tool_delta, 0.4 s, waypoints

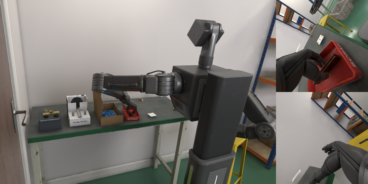R 482 564 1287, -65 -5 76, 76 -4 64, 81, tips 13 -10 103, 18 89 104, 3 90 105, -11 90 102, -24 88 86. L -3 626 1288, -12 95 27, -92 0 -40, 23, tips 12 -22 104, 20 -57 105, 5 -57 105, -9 -34 53, -18 -33 47. Base. Camera 653, 3 34 94, 100 -8 0

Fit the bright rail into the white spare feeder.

R500500500500500500500i500500500r500500500 L473503464496502487500t500500500i500500500m500500500r500500502l501501502 B500500500
